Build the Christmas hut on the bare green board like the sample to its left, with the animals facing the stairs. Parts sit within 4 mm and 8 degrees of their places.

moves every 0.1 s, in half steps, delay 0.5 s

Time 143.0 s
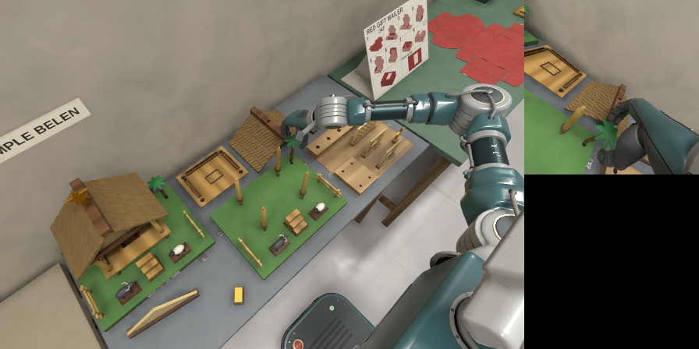C559 R524687394500600500433501574054t515512625i524581625m506581626r491541558l480539554e623625365

hold
hold
R501498498
hold
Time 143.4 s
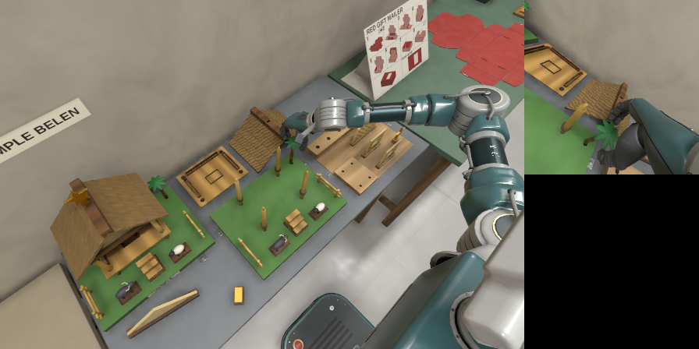C559 R524689394500600499433501574054t515512625i524581625m506581626r491541558l480539554e622625365

hold
hold
hold
hold
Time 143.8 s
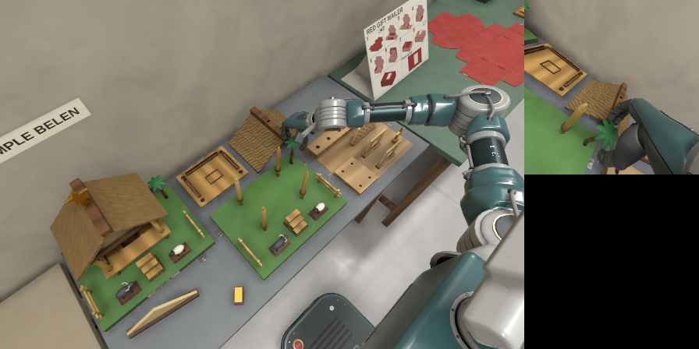C559 R524689394500600499433500574054t515512625i524581625m506581626r491541558l480539554e622625365

hold
hold
R499500497501500498500
R499500497500498496500
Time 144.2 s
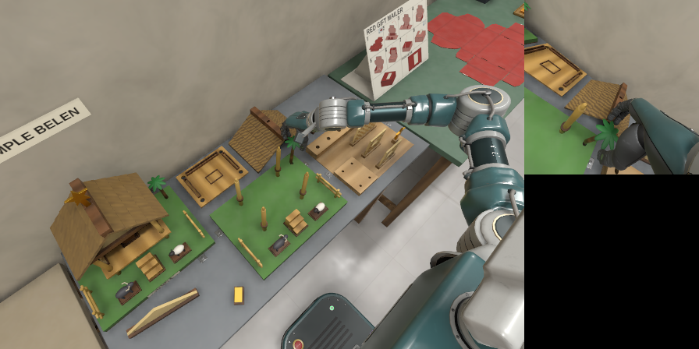C559 R524689394500600499433500574054t515512625i524581625m506581626r491541558l480539554e623625364

R500502496
hold
R502504497
R501504498
R499506497
R499508497
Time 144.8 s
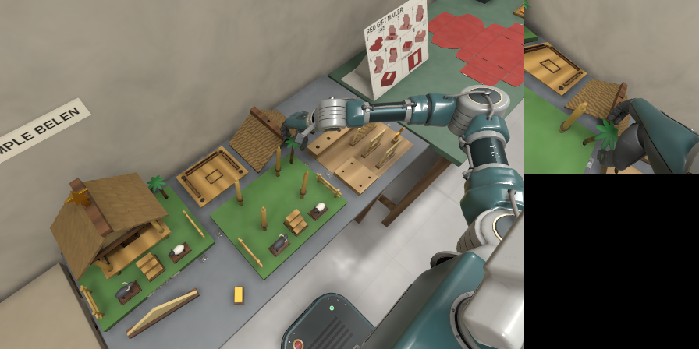C559 R524689394502600500432501574054t515512625i524581625m506581626r491541558l480539554e622625365

R499506497
hold
hold
hold
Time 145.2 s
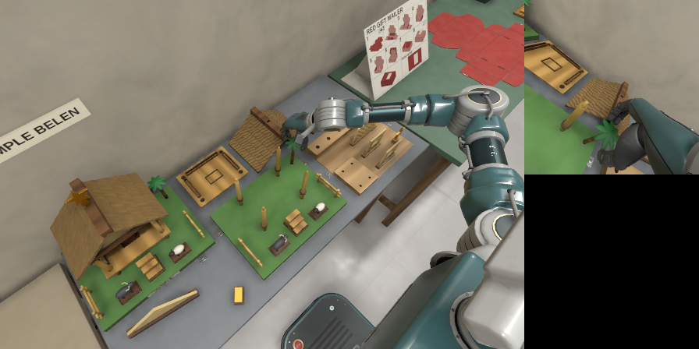C559 R524690394502600500432502573054t515512625i524581625m506581626r491541558l480539554e622626365

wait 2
R499502497
R499506497e499492502
R500508496e497498501
R499506497
R500508496
R501508498
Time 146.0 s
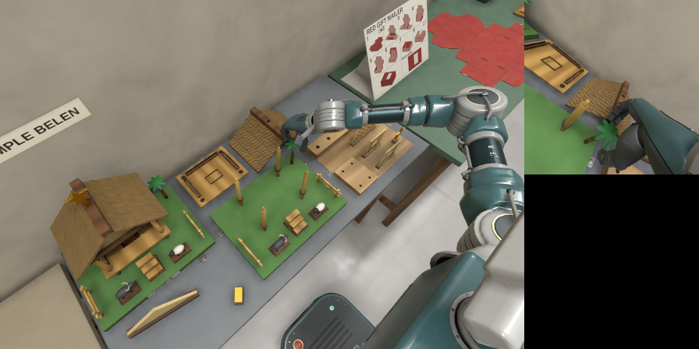C559 R524691394502600500432502573054t515512625i524581625m506581626r491541558l480539554e622626365

R501508498
R499506497
hold
hold
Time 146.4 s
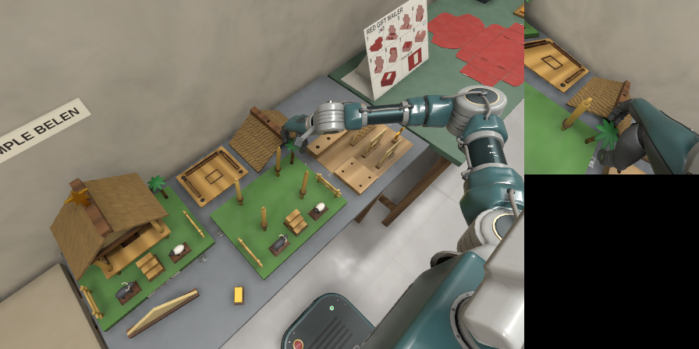C559 R524693394502600500432502573054t515512625i524581625m506581626r491541558l480539554e621626365

hold
Rt500504500i500498500m500498500l500499500
Rt501500500i500499500m500499500l500500501
Rt500499500i500501500m500501500l500501500
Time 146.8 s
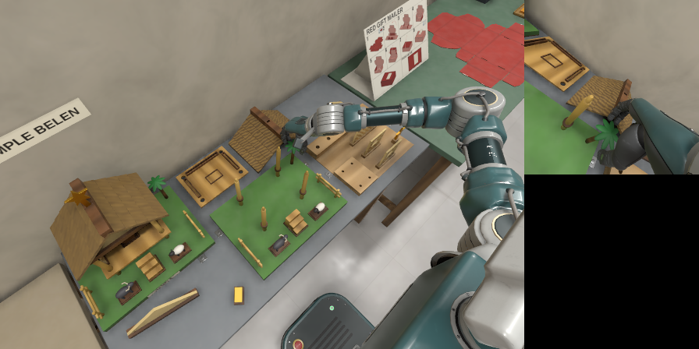C559 R524694394502600500432502573054t515512625i524581625m506581626r491541558l480539554e621627365

R499498497t500499500i500502500m500502500l500501500
Rt500498500i500503500m500503500
R499494497t500497500i500503500m500503500
R499478497t500492500i500508500m500509500r500500502l500500502
R499460497
R499454497r500499506
R500462496i500502500r499500504l500500502
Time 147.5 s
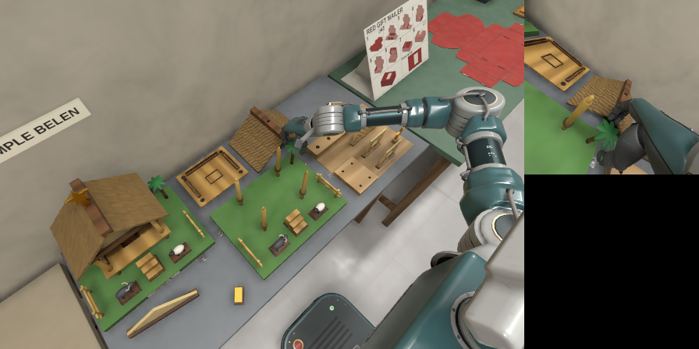C559 R524695394502600500432502573057t515510625i524583625m506582626r491541558l479539554e621627365

R499476497r499500504
Rl500500502
Rr500500502
Rr500500502l501500502
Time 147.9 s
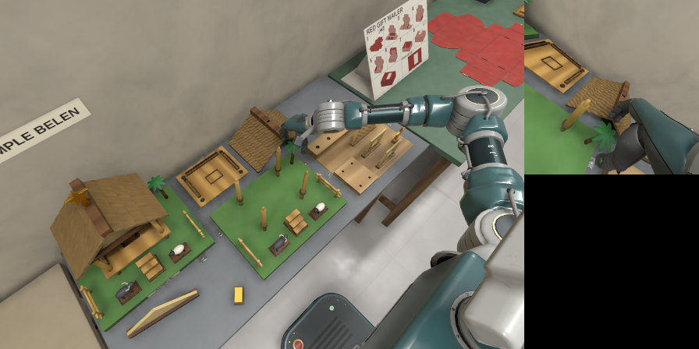C559 R524690394502600500432502573071t515504625i524590625m506590626r491541559l479539555e622625365

hold
hold
R500500496
hold
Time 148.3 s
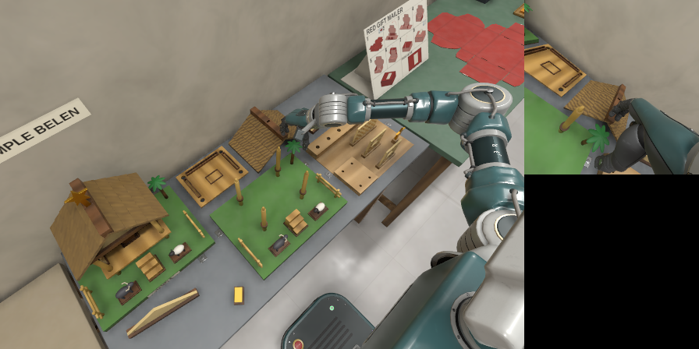C559 R524685394502600500432502573074t515502625i524592625m506591626r490541564l478539557e622624365

hold
hold
hold
hold
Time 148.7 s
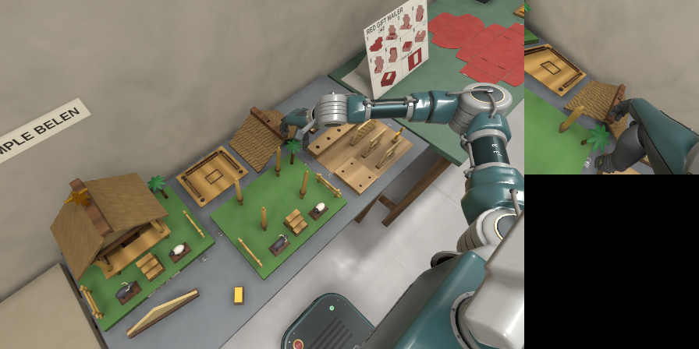C559 R524685394502600500432502573074t515502625i524592625m506591626r490541566l479539559e622624365

hold
hold
Rt500498500i499502500m500495499
Rt500494500i496507500m499477491
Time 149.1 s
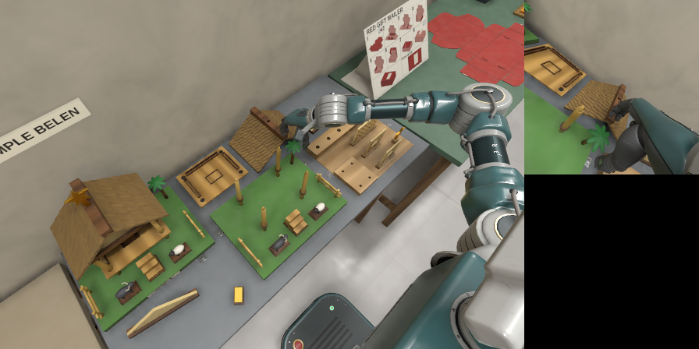C559 R524686394502600500432502573074t515502625i524592625m506591626r490541566l479539559e622624365

Rt500489499i494511499m499457470
Rt500488498i493511498m500460455
Rm501478464
Rm501494479
Rm501499492
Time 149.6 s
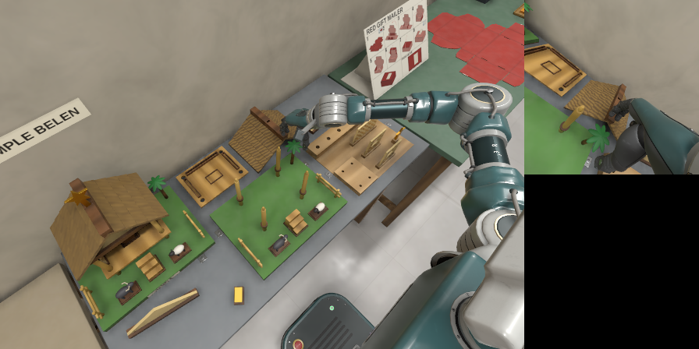C559 R524686394502600500432502573075t515502625i524592625m506591625r490541566l479539559e622624365

hold
Rm500500498
hold
hold
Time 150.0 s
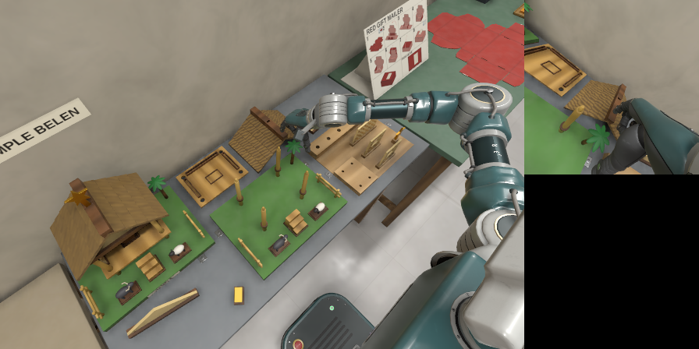C559 R524686394502600500432502573070t515489623i516605624m505544583r490541566l479539559e622624365

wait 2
R496482495t500510502i499489502
R490462494501500498500t500515502i499483500
R469444490502500497500t500515499i500484496e472478511
R443440486506500494500t500511494i500488489
R414446479507500493500t500510487i501489484
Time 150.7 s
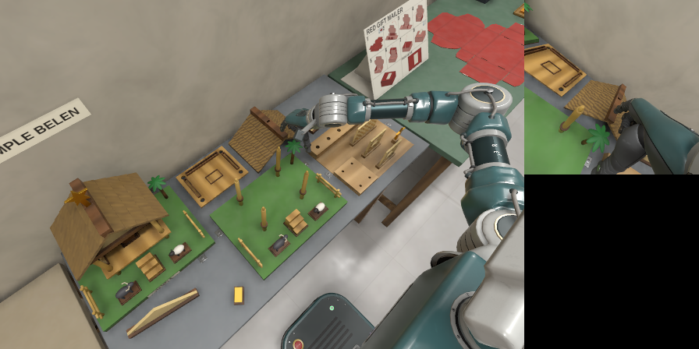C559 R524686394502600500432502573072t515488623i516606624m506543574r490541566l479539559e622624365

R395462475508500491500t501511484i500496492
R389486474511500490500t500505491i501497494
R389506474511500490500t500502497i500501500e373496504
R394532474511500490500t499502501i500497499m500500499r500500499
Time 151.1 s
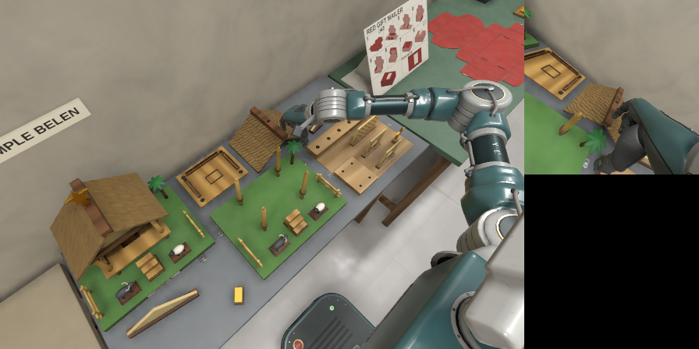C559 R522679393503600500432502573050t515502625i515589624m506543574r490541566l479539559e620622366

R400550475510500492500t500502497i500498498m500500501r500499500
R409568476510500492500t500501500i500498499m500500499
R414572479509500494500t500503499i501496498m500500498r500500498l500501498
R415578478509500494500t500500499i500500499m500501500r500500501l500500501
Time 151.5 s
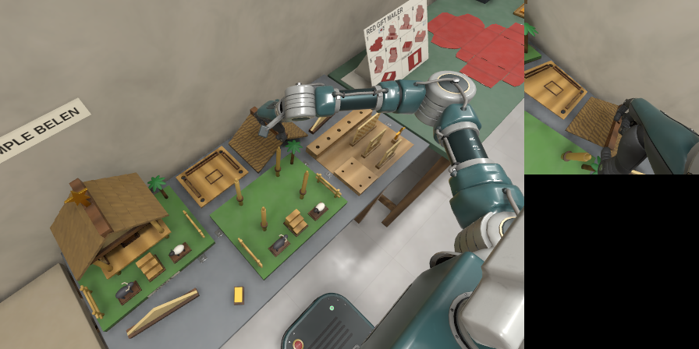C559 R502671389509599506432502573032t516514609i516580610m506543574r490541566l479539559e598619369

R415578478509500494500m500500501r500500501l500500501e392540450
R415578478509500494500e394536439
R420576481509500494500
R435574483506500494500
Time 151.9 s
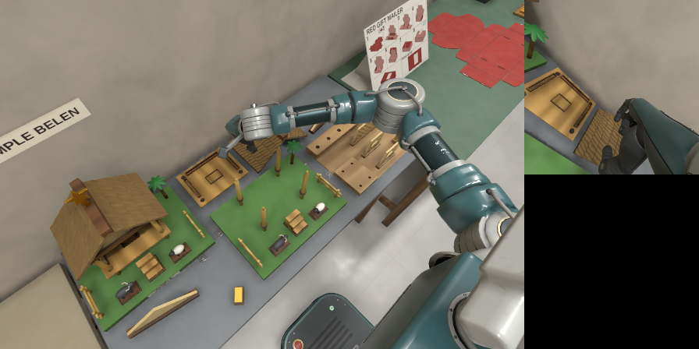C559 R481681384516598513432502574029t516516608i516577608m506543574r490540566l479539559e574623366

R452568487505500496500
R475554491
R493538496
R502518501502500501500
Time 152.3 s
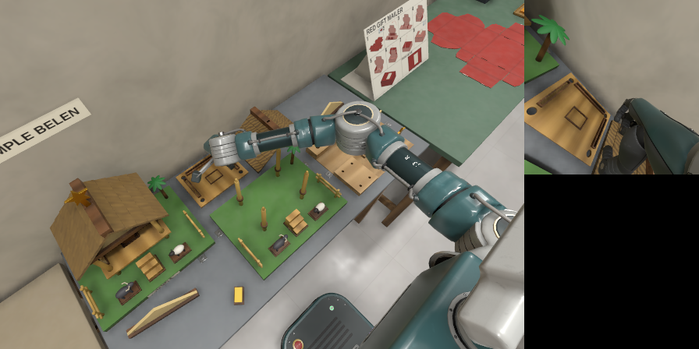C559 R463697380521596518433501574029t516516607i516577607m506544574r490540566l479539560e552630356

hold
hold
hold
hold
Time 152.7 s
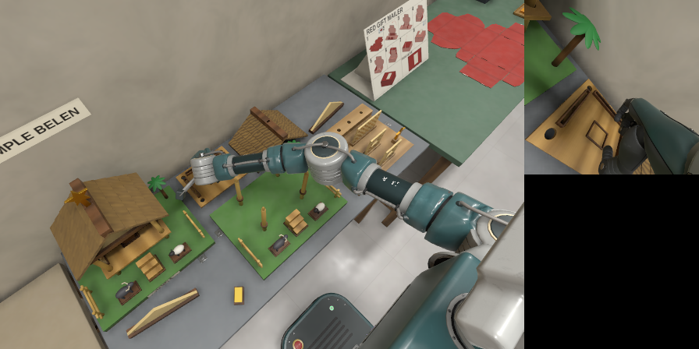C559 R452711377525595521433502574029t516516607i516577607m506544574r490540566l479539560e538639342

hold
R504500498
hold
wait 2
R501508498
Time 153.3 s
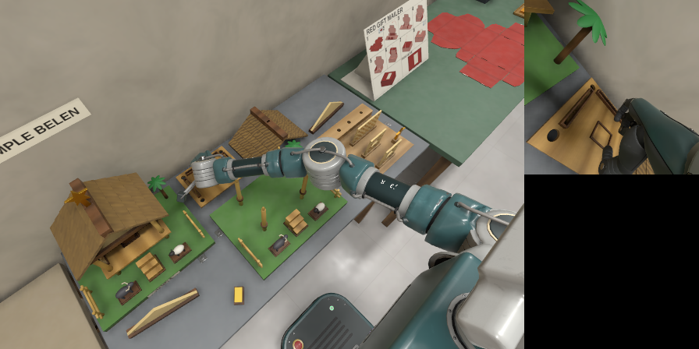C559 R452713378524595521433501574029t516516607i516577607m506544574r490540566l479539560e537641341

R501522498
R501532498
R501534498e490530475
R502526497
R502518497
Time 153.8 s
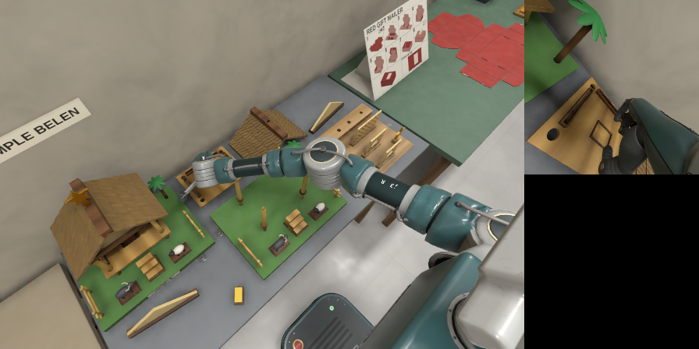C559 R453714378524595521433501574029t516516607i516577607m506544574r490540566l479539560e537641341

R501506498502500501500
hold
Ri500501501
Rt501500500
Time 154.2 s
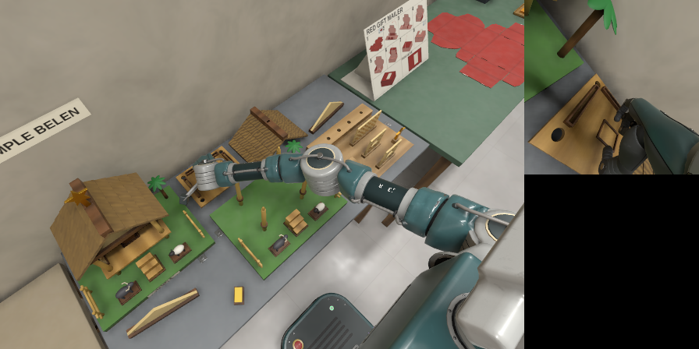C559 R452719378524595521433501574029t516516607i516577607m506544574r490540566l479539560e536645338

Rt501503500i500498501
Rt501505499i500495500
hold
Rt501504499i501495500
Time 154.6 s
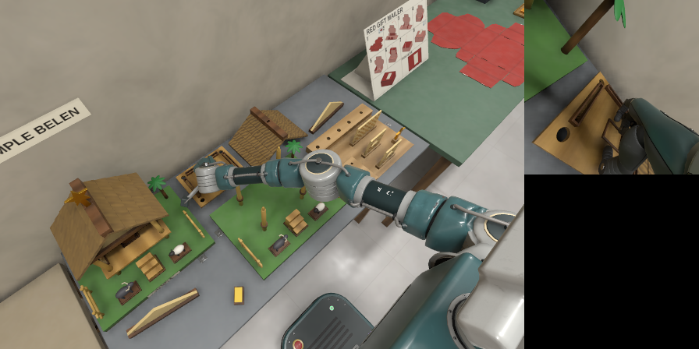C559 R452722378524595521433500574029t515516607i516577607m506544574r490540566l479539560e536646336

Rt500503500i500495500
hold
Rt500497500i500500501
Rt500501499i500497499m500500499r500500499l500500499
Rm500500498r500500498l500500498
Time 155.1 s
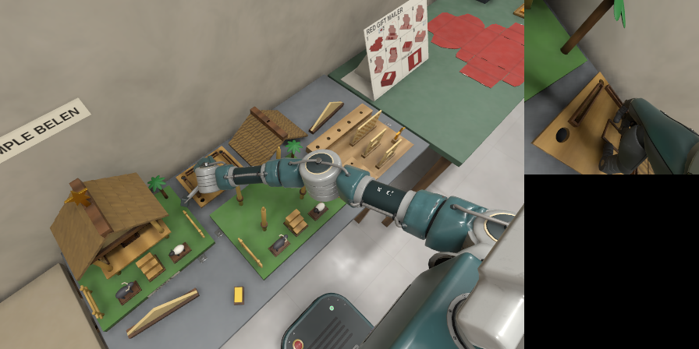C559 R452722378524595522433500574023t516521606i517573607m506544574r490540566l479539560e536646336

Rm500500497r500500497
Rt500503500i500496500l501501498
R502500497i501495499m500500498r500501498
Rt501504499i501494499m500500498r500501498l500501498
Rt501505498i501493498m500500498
hold
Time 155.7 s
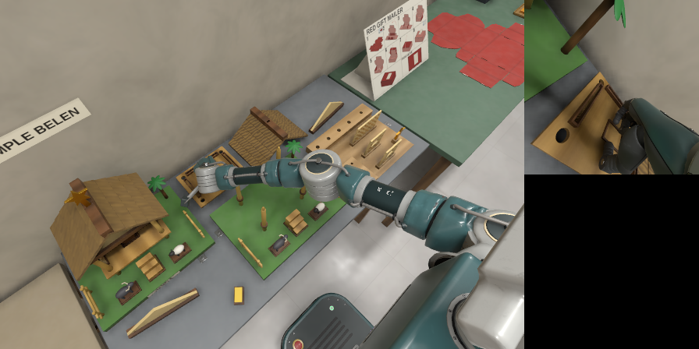C559 R452722378524595522433500574020t517522606i517570607m506544573r490540565l478539559e536646336

Rt500507498i501491497m500500498r500500498l501500499
hold
hold
Rt501509498i502490497m500500499r500501499l500500499
hold
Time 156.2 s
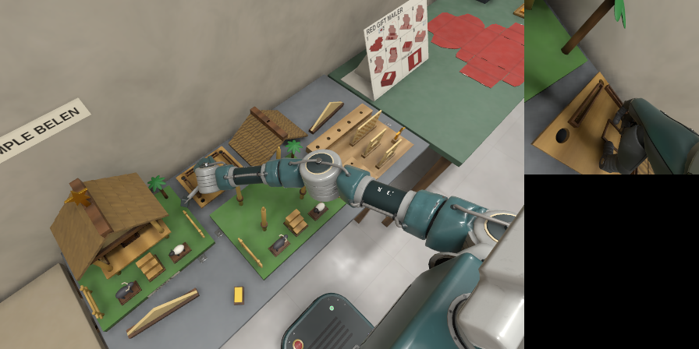C559 R452722378524595521433500574020t517522606i517570607m506544570r490541562l478540556e536646336

Rt501510497i502488496m500500499r500501498l500500499
hold
Rt501511496i502487495m500501498l500501499
hold
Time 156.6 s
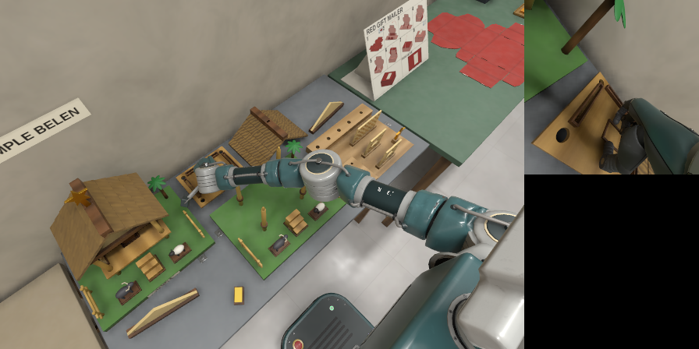C559 R452722378524595521433500574020t517522606i517570607m506544568r490541560l479540555e536646336

Rt501513496i502486495r500501499l500501499
Rm500500499l502498500
hold
Rl501498501
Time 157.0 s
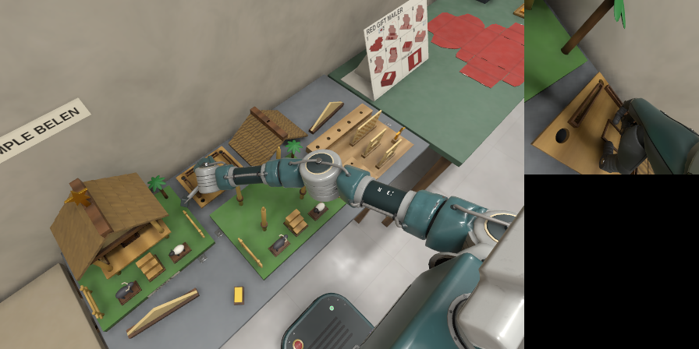C559 R452722378524595521433500574020t517522607i517570608m506544567r490542559l479540554e536646336

Rl501498501
hold
hold
hold
hold
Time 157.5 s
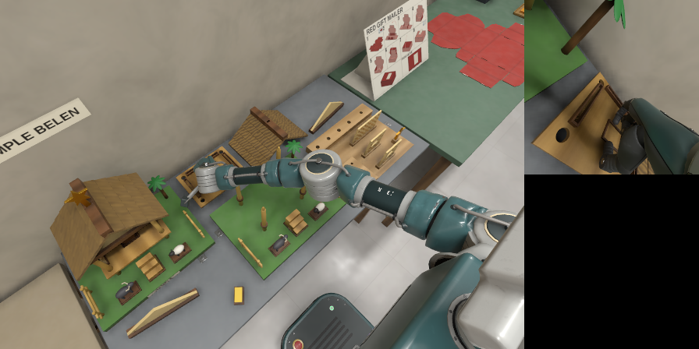C559 R452722378524595521433500574020t517522607i517570608m506545565r490543558l480538554e536646336

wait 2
R502492497
R502480497
R504454498
R509430494
R517406487
R528394482e540446553
R533386481e544440551
R536388480e537444542
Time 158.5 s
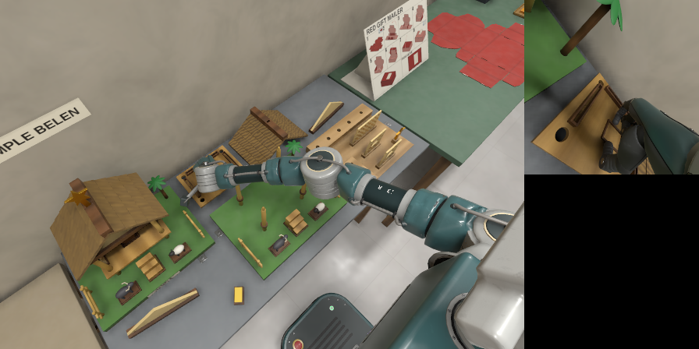C559 R453719378524595521433501574020t517522607i517570608m506545565r490543558l480538554e536646338

R537390478e539446536
R538394477e538448530
R548412471e543456529
R563436464
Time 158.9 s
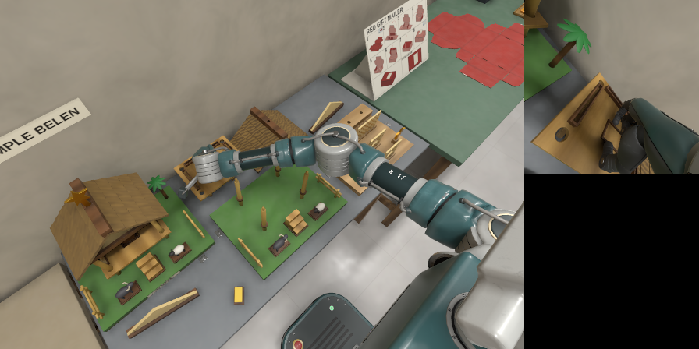C559 R457700376524595522433500574020t517522607i517570608m506545565r490543558l480538554e544637348

R581462456
R595476449
R603484444e575496528
R603486444498500499500e571490523
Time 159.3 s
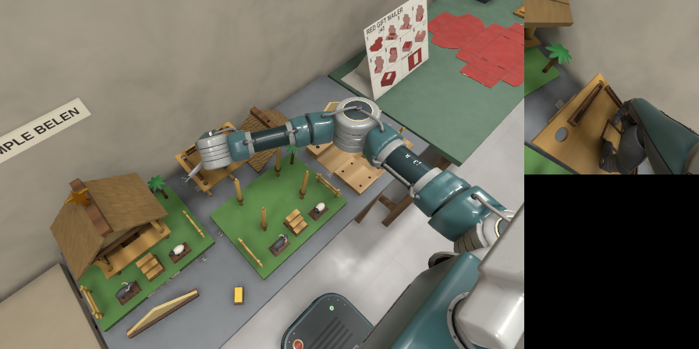C559 R465678372523595522432500574020t517522607i517570608m506545565r490543558l480538554e552626357

R595488449
R586492452
R564504465
R542522474
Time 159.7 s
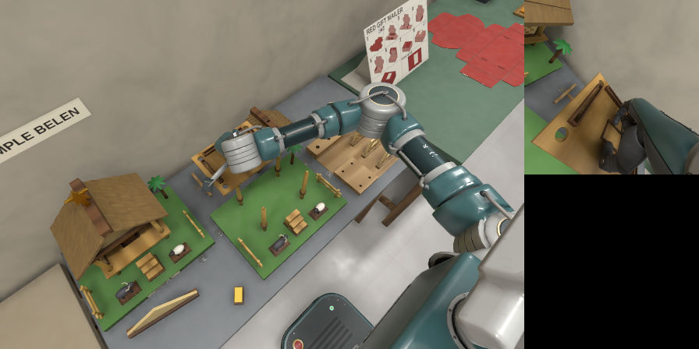C559 R483671363523595522432499574020t517522607i517570608m506545565r490543558l480538554e565621363

R520532487
R507530493
R500516496
hold
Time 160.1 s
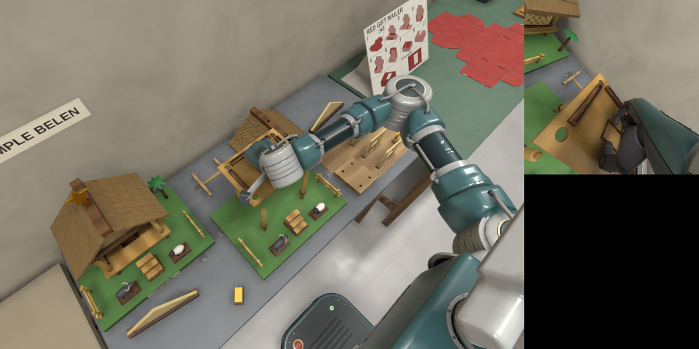C559 R502669354523595522432500574020t517522607i517570608m506545565r490543558l480538554e579620367

hold
hold
R499500497
hold
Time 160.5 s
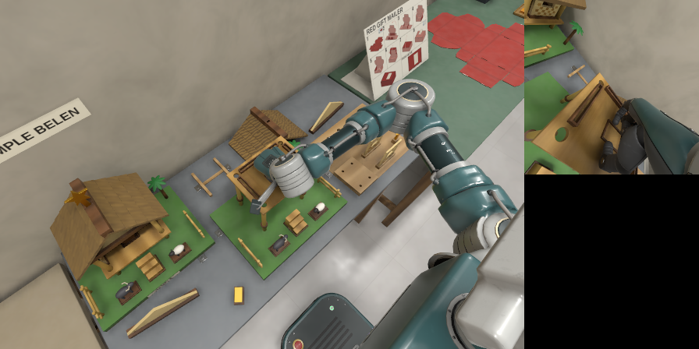C559 R506675352524595521432500574020t517522607i517570608m506545565r490543558l480538554e583623368

R499502497
R499506497499498502500
R499508497
R498508499
R498508499
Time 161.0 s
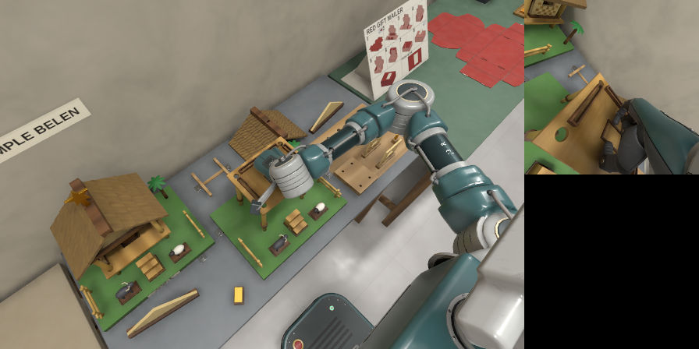C559 R506675352524595521432501574020t517522607i517570608m506545565r490543558l480538554e583624368

R499508497
R500508496
R499510497499500502500
R499512497
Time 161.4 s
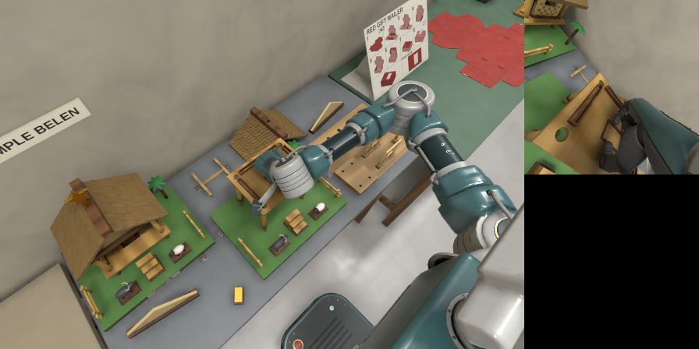C559 R506676352523595521432501573020t517522607i517570608m506545565r490543558l480538554e583625368

R499512497500500500500
R500512496
R499512497
R499508497
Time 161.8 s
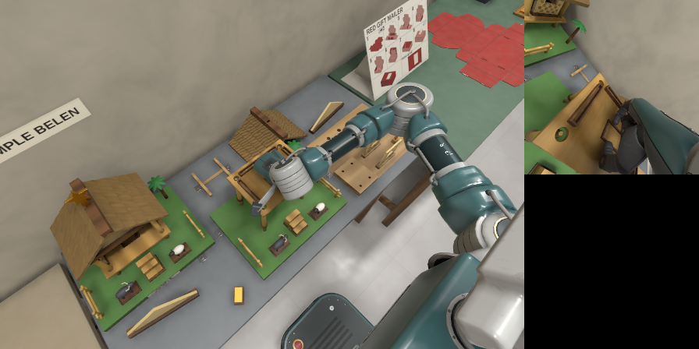C559 R506679352523595521432501573020t517522607i517570608m506545565r490543558l480538554e583626368

hold
hold
hold
hold
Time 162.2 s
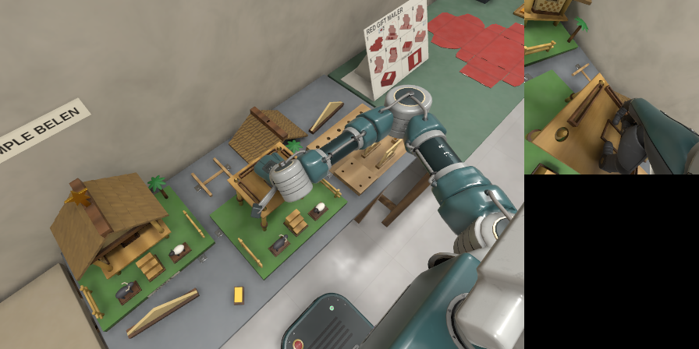C559 R506682352523595520432501573020t517522607i517570608m506545565r490543558l480538554e583627368

hold
hold
hold
hold
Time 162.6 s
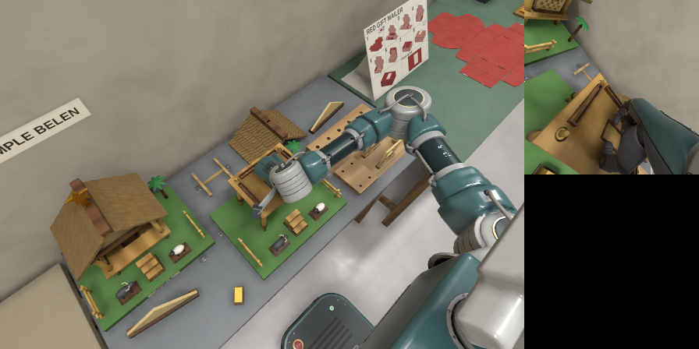C559 R506682352523595520432501573020t517522607i517570608m506545565r490543558l480538554e583628368

R498506496e503498499
R498518496e499504497
R500536496e498512496
R500550496
R499552497
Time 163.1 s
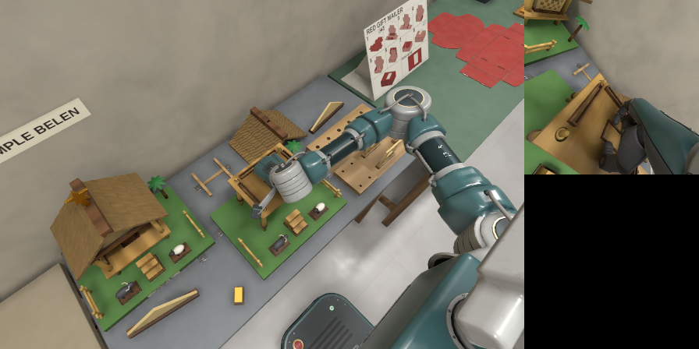C559 R506682352523595520432501573020t517522607i517570608m506545565r490543558l480538554e583628368

R499556497
R499552497
R501548498
R502542497
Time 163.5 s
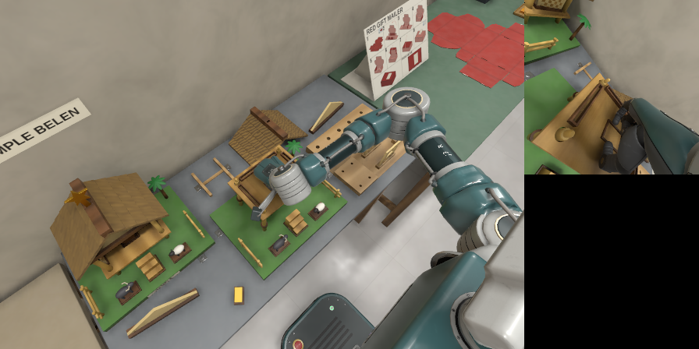C559 R506687352523595520432501573020t517522607i517570608m506545565r490543558l480538554e583629367

R501536498e498512496
R499526497
R499518497
R499514497
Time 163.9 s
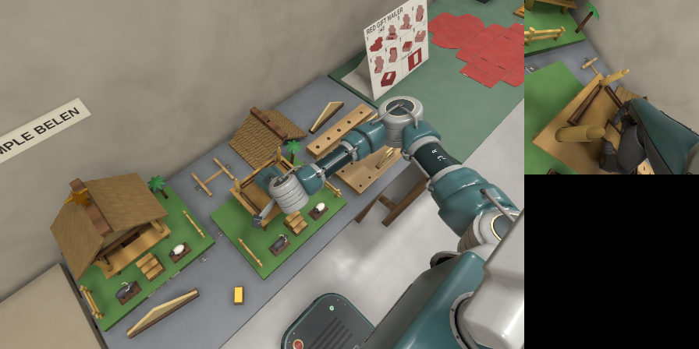C559 R506698352523595520432501573020t517522607i517570608m506545565r490543558l480538554e583635366

R499510497
hold
hold
hold
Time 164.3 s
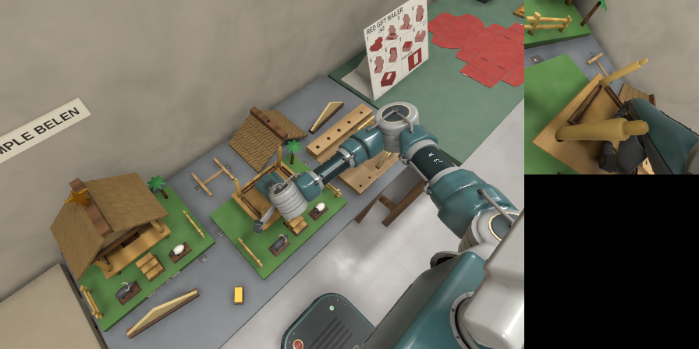C559 R506706352523595520432501573020t517522607i517570608m506545565r490543558l480538554e582638365

Rt501510497i502490496l499500500
Rt500503499i501496499l499500500
Rt500499500i500501500l501500500
Rt500498500l501500500
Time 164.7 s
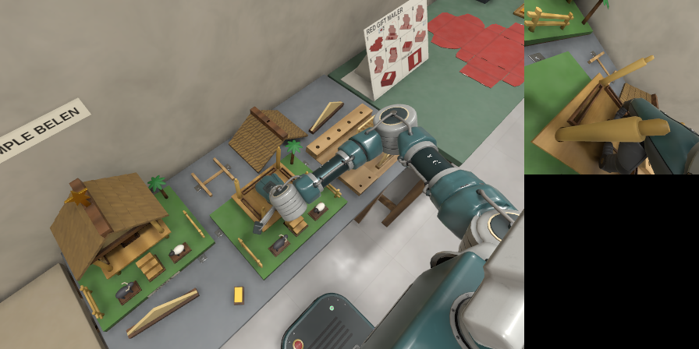C559 R506708352523595520432501573020t517522607i517570608m506545565r490543558l480538554e582640365

Rt499497500i499502500
R500496496t499497500i499503500
R500488496t499495500i499507499m500500502r500499501l500500501
R499476497t499497500m500499505r500500503l500501503
R500462500t500498500m500499507r500498506l500500503
R500454500m500500506
R499462497m500500504l500500502
R500476496m500500503r499500502
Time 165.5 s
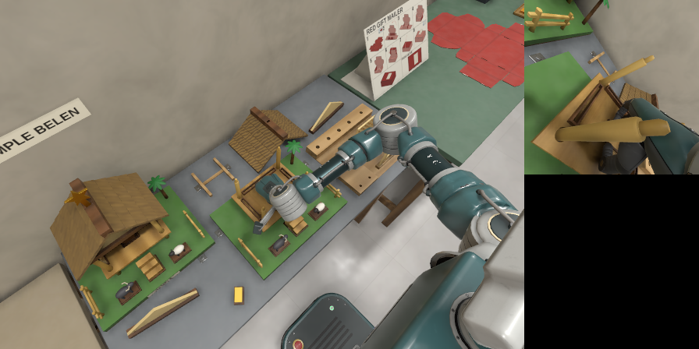C559 R506708352523595520432501573024t516519607i517572608m506545565r490543558l479538554e582640365

Rr500500502
Rr500500502l500501501
hold
R499498497l500501501
